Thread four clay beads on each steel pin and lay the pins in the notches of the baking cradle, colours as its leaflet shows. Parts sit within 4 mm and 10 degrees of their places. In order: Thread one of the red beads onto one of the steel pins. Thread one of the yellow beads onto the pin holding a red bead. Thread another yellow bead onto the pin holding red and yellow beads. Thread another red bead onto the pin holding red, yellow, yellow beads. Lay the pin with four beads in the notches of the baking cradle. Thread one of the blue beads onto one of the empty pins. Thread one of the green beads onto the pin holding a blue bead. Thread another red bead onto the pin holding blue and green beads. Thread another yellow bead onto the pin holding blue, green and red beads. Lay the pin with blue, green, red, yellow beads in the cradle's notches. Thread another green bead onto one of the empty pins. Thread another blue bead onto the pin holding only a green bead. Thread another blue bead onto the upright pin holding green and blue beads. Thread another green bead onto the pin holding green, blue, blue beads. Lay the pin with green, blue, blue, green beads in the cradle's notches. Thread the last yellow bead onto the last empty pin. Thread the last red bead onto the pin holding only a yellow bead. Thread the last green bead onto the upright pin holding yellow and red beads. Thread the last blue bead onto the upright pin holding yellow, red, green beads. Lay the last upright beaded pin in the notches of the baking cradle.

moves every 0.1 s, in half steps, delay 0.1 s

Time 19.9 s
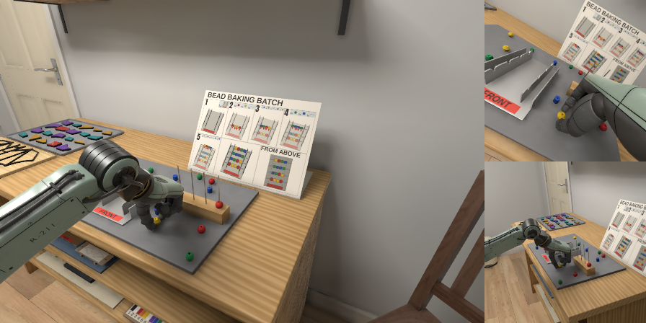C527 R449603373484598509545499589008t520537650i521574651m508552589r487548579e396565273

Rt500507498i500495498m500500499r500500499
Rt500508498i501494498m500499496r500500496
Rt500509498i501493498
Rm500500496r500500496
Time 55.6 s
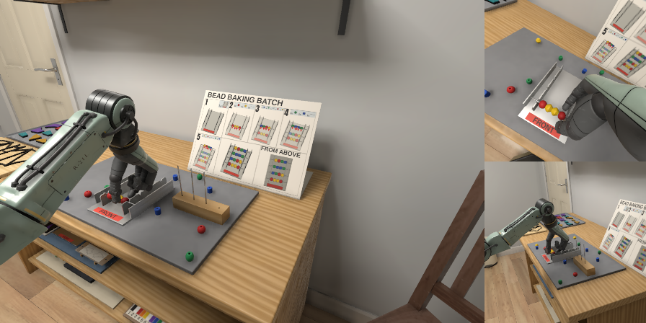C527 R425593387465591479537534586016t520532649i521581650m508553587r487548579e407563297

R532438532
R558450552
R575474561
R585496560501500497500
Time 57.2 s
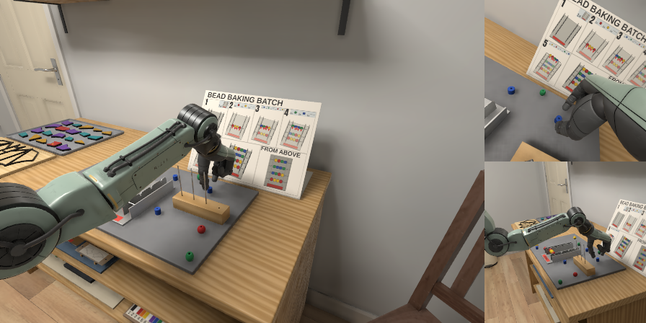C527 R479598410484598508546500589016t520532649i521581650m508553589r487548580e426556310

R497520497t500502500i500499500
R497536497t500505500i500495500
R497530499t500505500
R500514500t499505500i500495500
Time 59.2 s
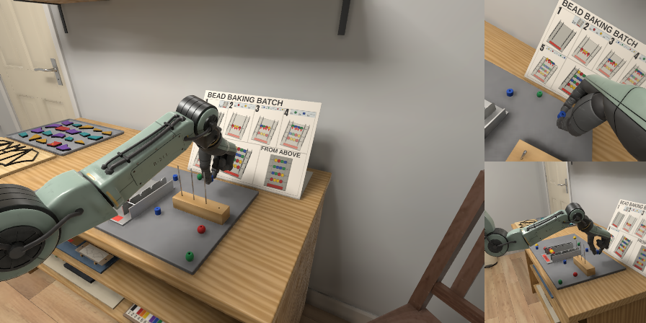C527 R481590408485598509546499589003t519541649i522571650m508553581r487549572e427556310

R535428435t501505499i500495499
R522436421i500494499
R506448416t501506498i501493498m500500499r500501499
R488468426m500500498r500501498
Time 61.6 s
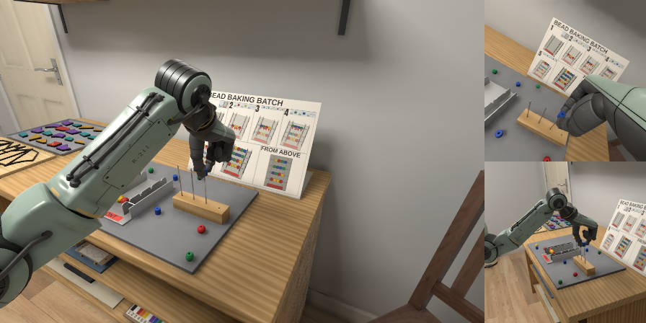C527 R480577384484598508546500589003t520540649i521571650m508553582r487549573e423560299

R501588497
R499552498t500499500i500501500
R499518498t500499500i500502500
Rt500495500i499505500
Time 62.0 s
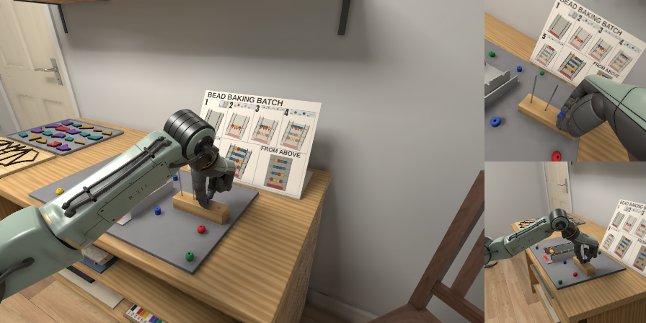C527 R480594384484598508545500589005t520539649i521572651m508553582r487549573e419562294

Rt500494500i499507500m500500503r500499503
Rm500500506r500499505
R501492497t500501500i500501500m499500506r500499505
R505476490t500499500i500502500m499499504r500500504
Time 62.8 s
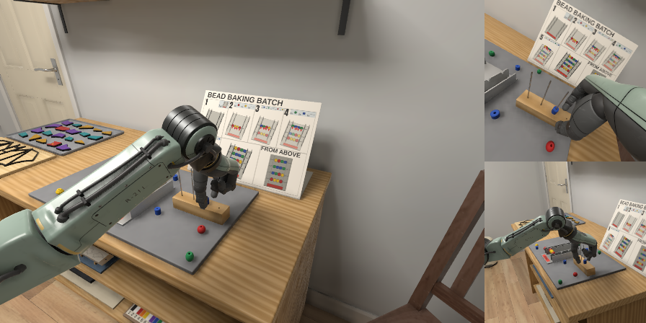C527 R483591376485598509546499589017t520531649i521581650m508552589r487549579e418563292

R492518401
R475522405
R464524417
R462524437
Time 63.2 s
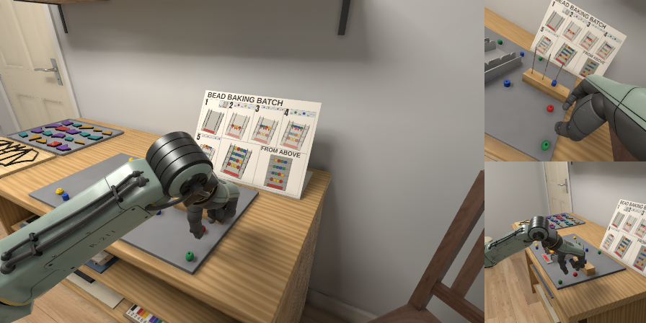C527 R482594354485598509546499589018t520530649i521582650m508552590r487548580e408565282

R470518461
R487510485
hold
hold
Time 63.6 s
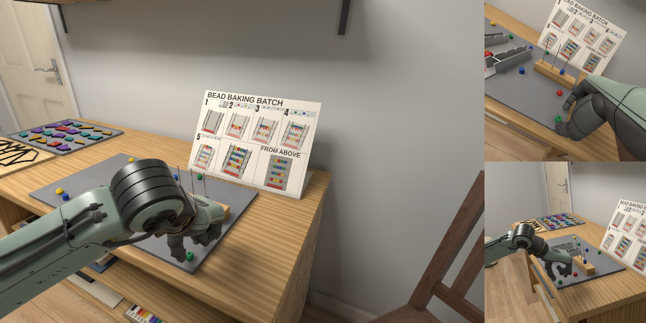C527 R476598345485598509546499589018t520530649i521582650m508552590r487548580e399565277

hold
R497520499t500504500i500499500
R497536499t500506500i500497500
R498530501498500501500
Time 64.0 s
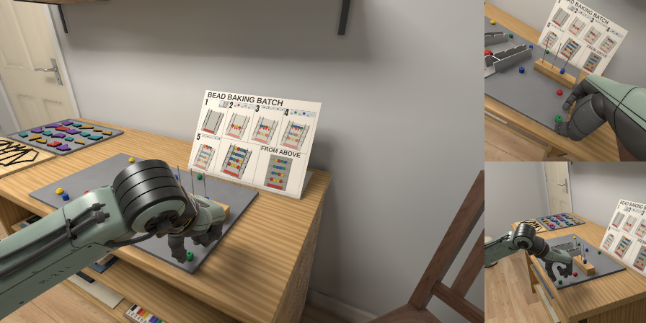C527 R476600345485598508546500589017t520531649i521582650m508552590r487548580e399565277

R501512502t500505500i500497500
Rt500504500i500497500
R500502500t500504500i500497501
Rt500505500i500497501
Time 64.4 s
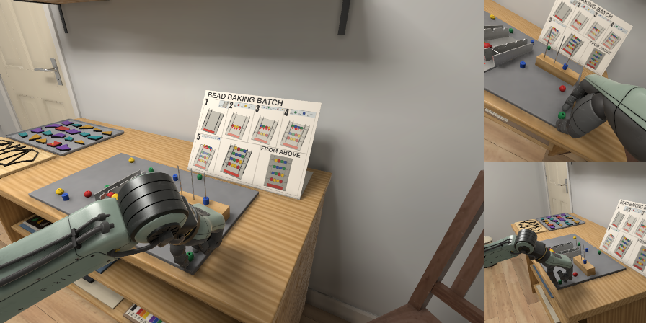C527 R476604345484598507546501589010t520537649i521578650m508552590r487548580e399565276

Rt499505500i500495500
R500502500t500505500i501493500
Rt500505500i501493500
Rt500503499i501497499
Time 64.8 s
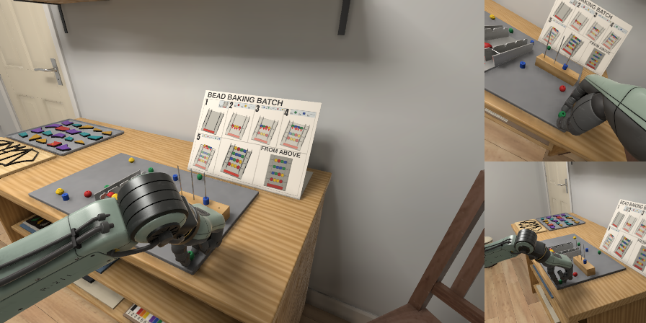C527 R476604345484598508546500589003t520541649i521574651m508552590r487548580e399565276

Rt500507497i501494497m500500497r500500497
Rm500499496r500500496
R500498500t500508498i501492498
R501490504m500500496r500500496
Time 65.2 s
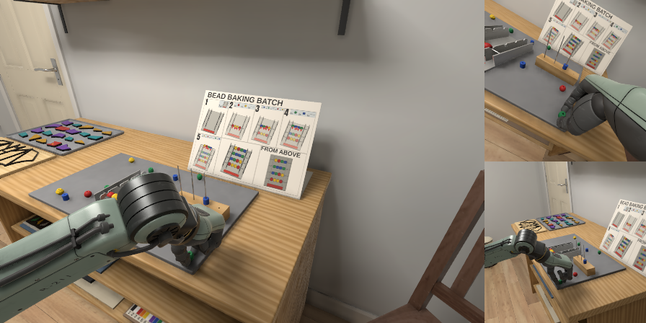C527 R476604345484598508546500589002t520542649i521573650m508552587r487548577e399565276

R506466517
R510442535m500500496r500500497
R515430556t501508498m500500496r500501497
R517430570
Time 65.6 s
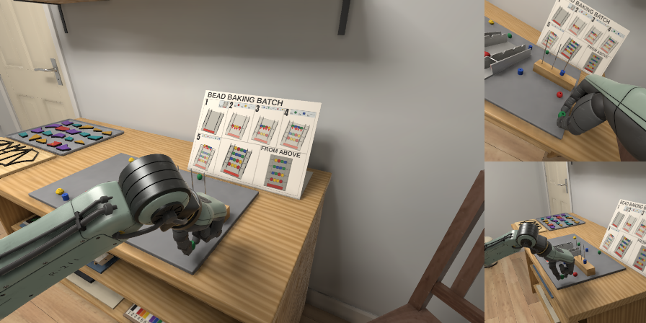C527 R477596349484598508546500589002t520542649i521573651m508552583r487549573e403565278

R520430578
R520430578m500501498r500501499
R520432578
R522436577
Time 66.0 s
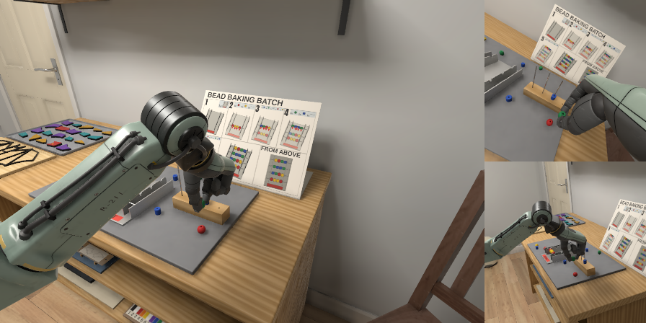C527 R481581365484599507546501589002t520542649i521573651m508553580r487550571e417563289

R518450568
R513466552
R508482529
hold
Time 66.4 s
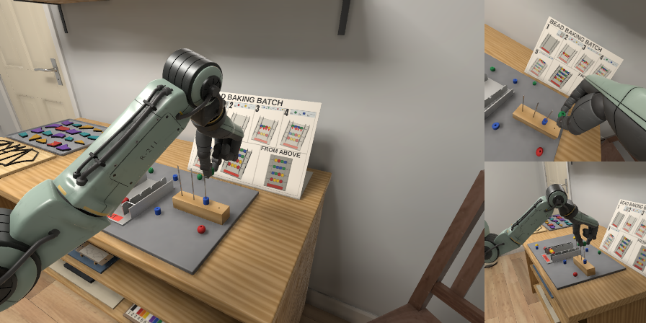C527 R485570380484598507546501589002t520542649i521573651m508553579r487550571e428558300

hold
R499500498502500499500
R496500501
R485502505
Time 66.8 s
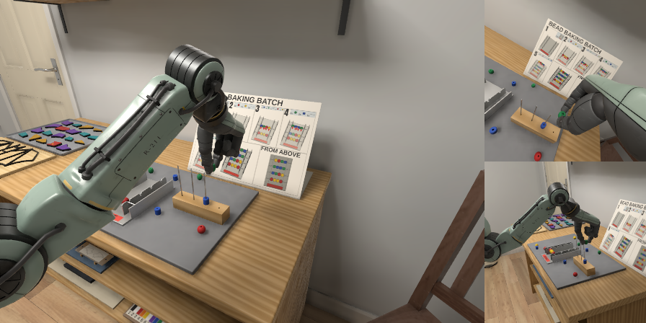C527 R485569381484598508546500589002t520542649i521573651m508553579r487550571e429558301

R473502509
R473504509
R483506506
R492508503
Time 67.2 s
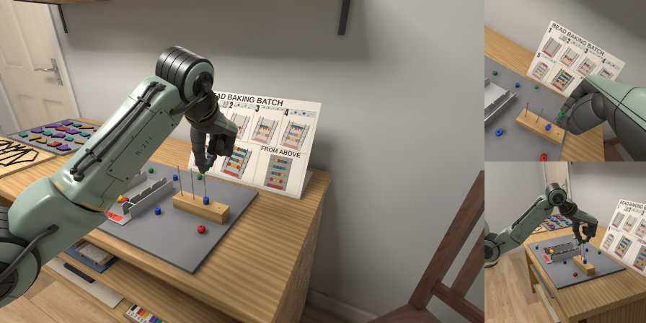C527 R481569383484598508546500589002t520542649i521573651m508553579r487550571e426559301

R498510501
R500514500
R500514500
hold
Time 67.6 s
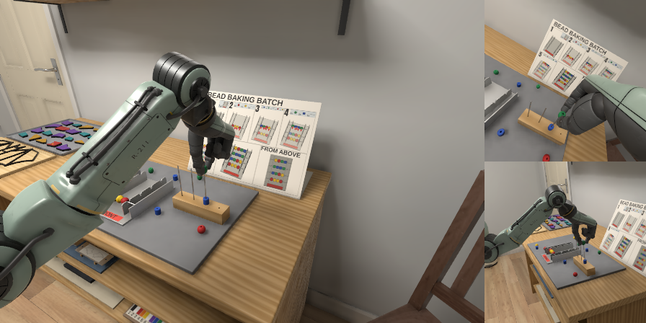C527 R480572383484598508546500589002t520542649i521573651m508553579r487550571e425560300

hold
hold
R500536500t501504499i500496499
R500570500t501500500i500499500
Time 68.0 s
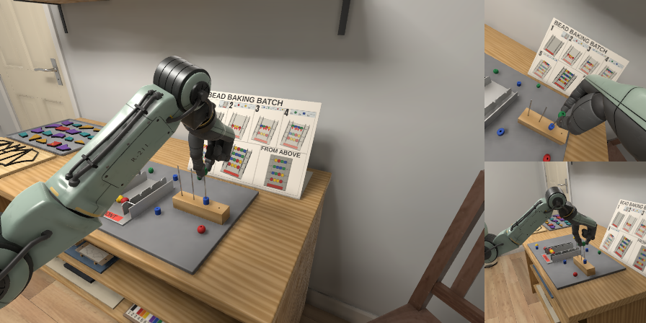C527 R480573383484598508546500589002t520542649i521573651m508553579r487550571e424560299

R500578500t500499500i500501500
R500570500
R500542500t499499500i500501500
Rt500499500i500501500
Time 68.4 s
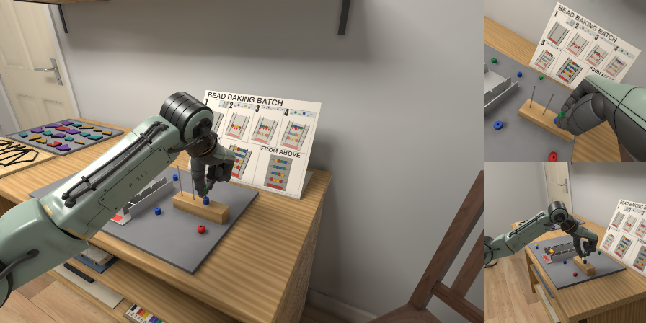C527 R480588384484598508545501589004t520540649i521574651m508553579r487550570e420562296

Rt500495500i500505500m500500501
Rt500492499i499507499m500500502r500499504
Rr500499506
Ri499502500m500498506r500499507
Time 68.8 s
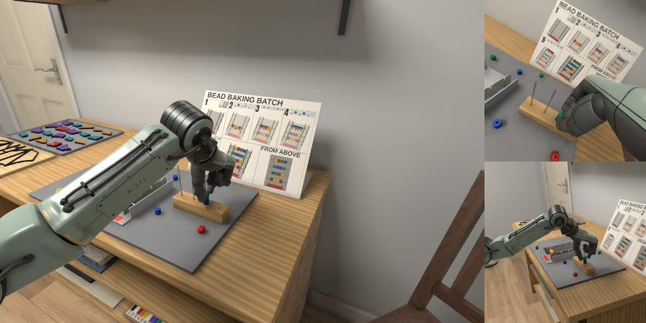C527 R480590383484598508546500589011t520536649i521578651m508553580r487550571e419562295

R500496500r500499505
R500476500t500496500i500502500m500499505r500499503
R498450501m500500503
R491424503m500500503r500500501
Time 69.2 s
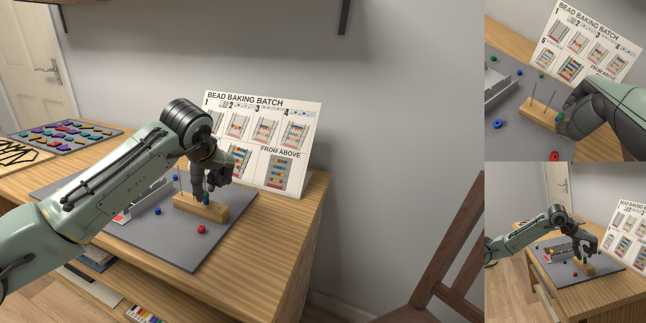C527 R480588383484598508546500589016t520532648i520581650m508551585r487548579e420562295

R479408505i499501500m500501503
R459412510
R435426513
R413452518
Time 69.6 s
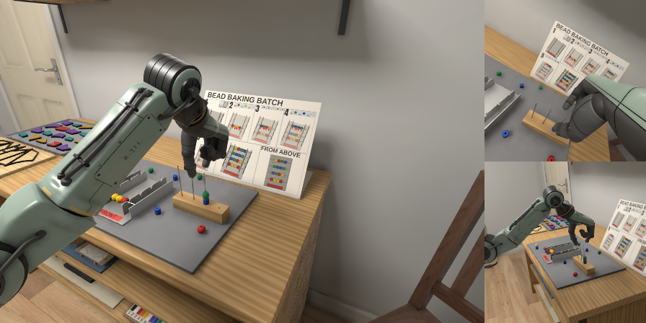C527 R475569385485598508546499589020t520529648i520583650m508552589r487548579e422560300

R400480523
R396506524
R398520522
R399530521
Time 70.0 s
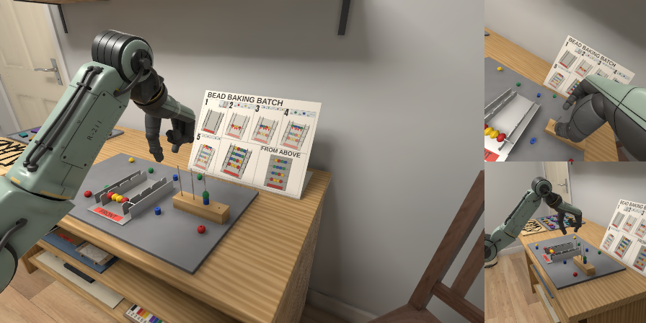C527 R454564389485599508546500589020t520529648i520584650m508552589r487548579e415561300

R402536522
R404542522
R408546520
R407548518
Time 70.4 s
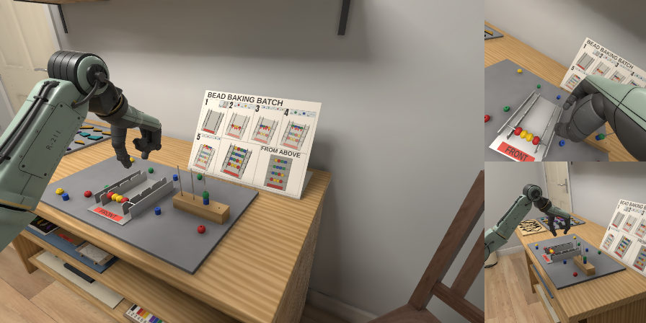C527 R432572394485599508546500589020t520529648i520584650m508552589r487548579e406564294

R407550518
R410552520
R411554519
R411556519
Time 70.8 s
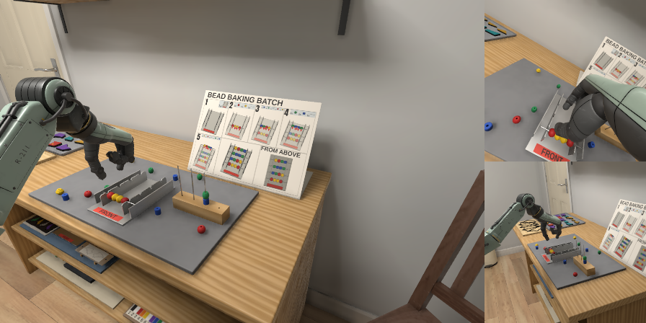C527 R411583399485599507546500589020t520529648i520584650m508552589r487548579e401565289

R416556520
R429550515
R447540511
R473522507
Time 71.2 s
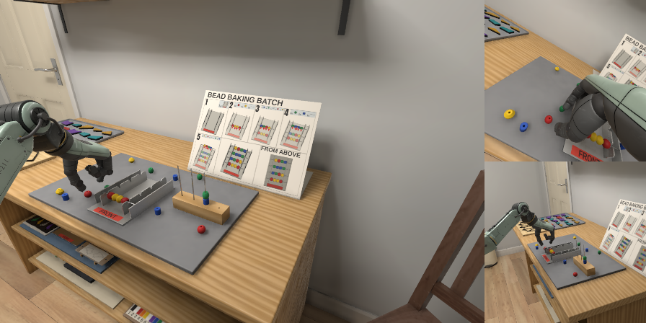C527 R393595403485599507546500589020t520529648i520584650m508552589r487548579e398565287

hold
hold
hold
R502520499t500501500i500497500
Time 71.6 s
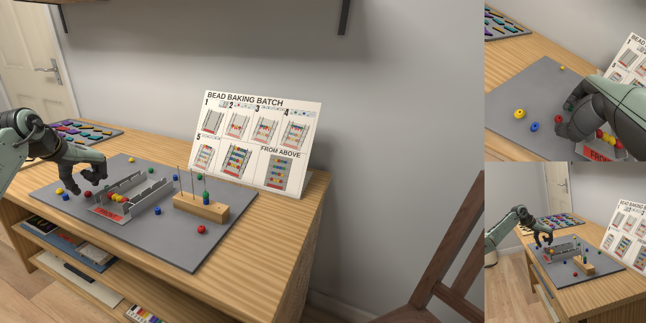C527 R389598403485599508546500589020t520529648i520584650m508552589r487548579e398565287

R502536499t500504500i501494500
R502528499
R500512500t500504500i501494500
R500504500t500503500i501494500
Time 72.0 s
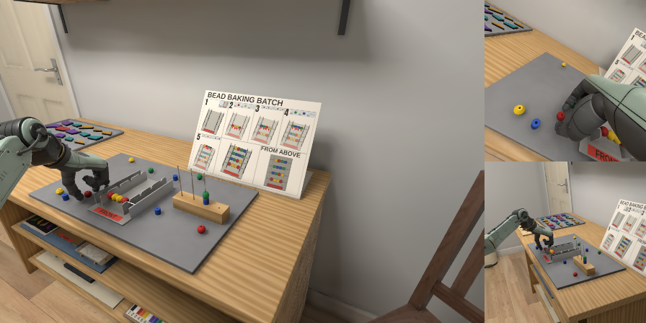C527 R389603403485598508545500589015t520531648i521579650m508552589r487548579e398565286

Rt500503500
Rt499503500i500494500
Rt499504500i500494500
Ri500494500
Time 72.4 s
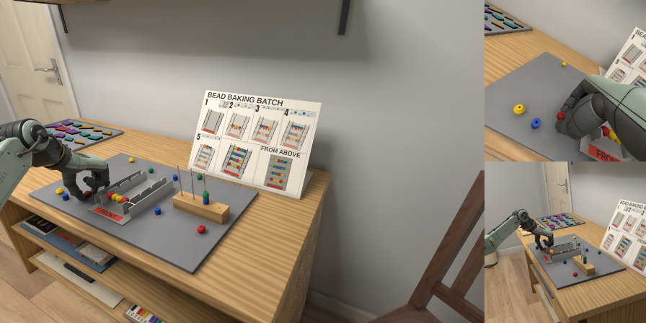C527 R389604403485598508545500589009t520535648i521573650m508552589r487548579e398565286

Rt500501500i500498499
Rt501504499i501495498m500500498r500500499
Rt501505499i501494498m500500496r500500496
Rt501507498i501493498
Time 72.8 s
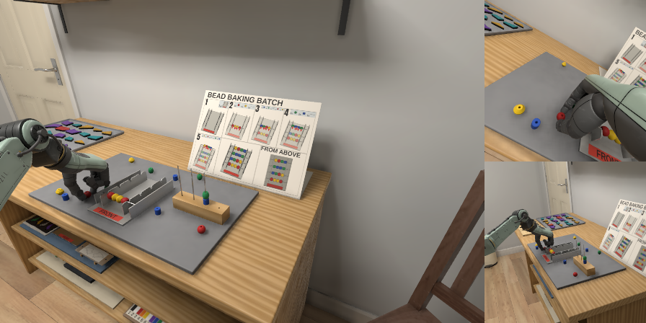C527 R389604403485598508546500589007t519535649i521570650m508552589r487548579e398565286

R500498500t501506499m500500496r500500496
R502490499m500500496r500500497
R514466497m500500496r500500497
R530444494m500500496r500501497
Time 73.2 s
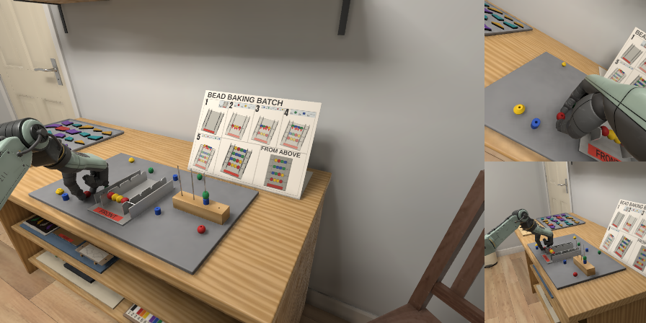C527 R390603403485598508546500589006t519536649i521569650m508553584r487548574e398565286

R551438489
R571442485
R580448482m500501498r500501498
R584450480
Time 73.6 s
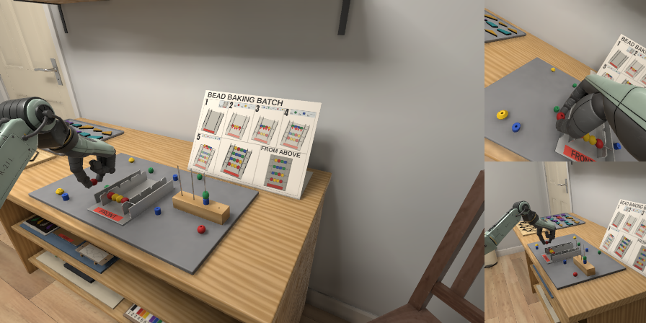C527 R401590401484598508546500589006t519536649i521569650m508553580r487549572e399565287

R584454480
R587458482
R587460482
R589460481
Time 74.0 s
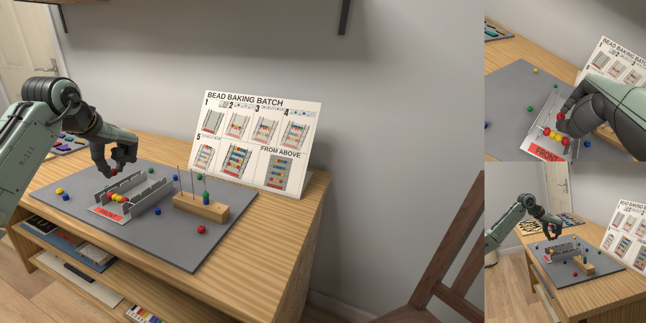C527 R420580396484598508545500589007t519536649i521569650m508554579r487550570e402565289

R589462481
R589462481
R590466480
R590468480
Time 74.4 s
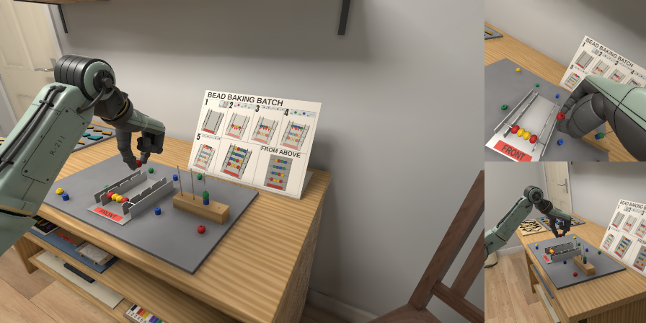C527 R439571392484598508545500589007t519536649i521569650m508554579r487550570e408564294

R590470478
R592472480
R594476479
R594482479
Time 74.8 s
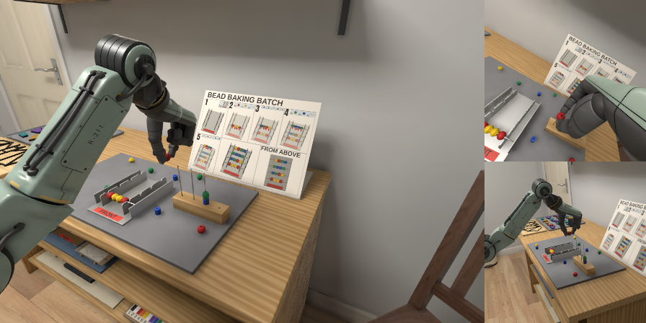C527 R460564387484598508545500589007t519536649i521569650m508554579r487550570e418561300

R592496480
R586512480
R563530485
R534540493
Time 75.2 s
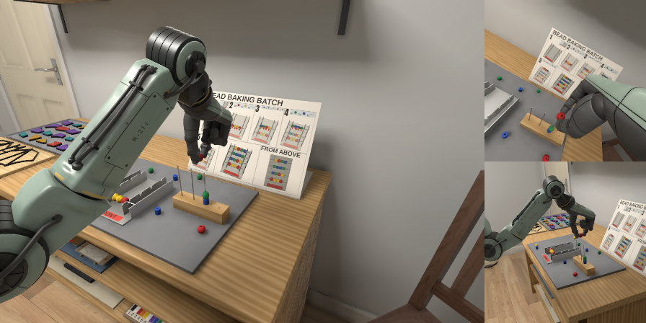C527 R481563383484598508545500589007t519536649i521569650m508554579r487550570e428558303

R511528496
hold
hold
Rt501507498i501495499
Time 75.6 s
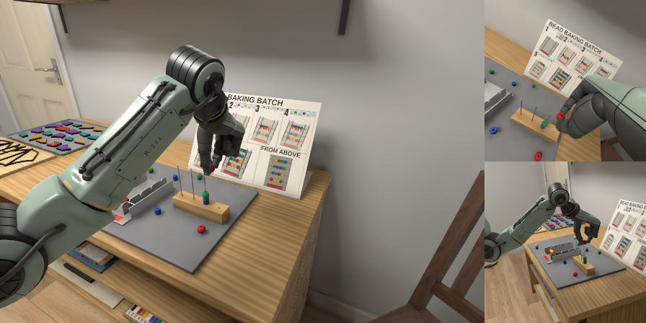C527 R485569381484598508545500589007t519536649i521569650m508554579r487550570e429558301

R497500503
R487502511
R478502516
R479504513
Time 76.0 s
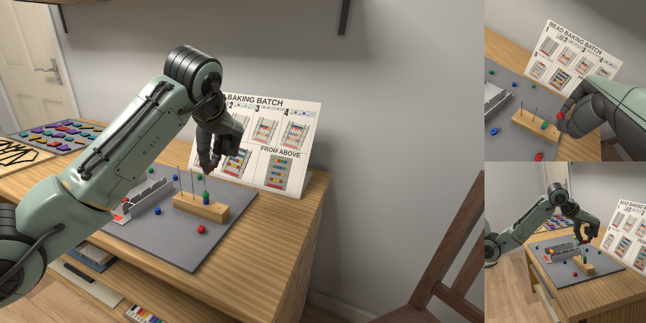C527 R484569382484598508546500589006t520537648i522570651m508554579r487550570e428558301

R486506509
R493510504
R498512501
R500512500
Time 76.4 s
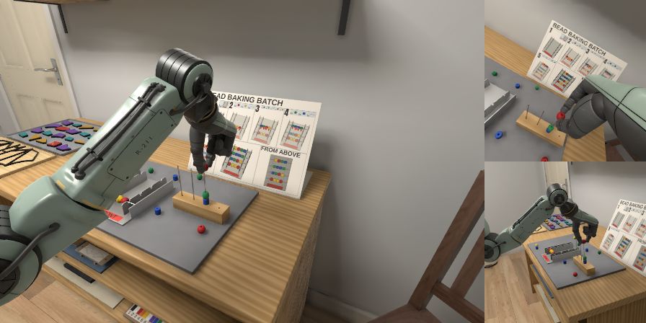C527 R481571385484598508546500589006t520537648i522570651m508554579r487550570e426559301

R500510500
R500508500
hold
hold
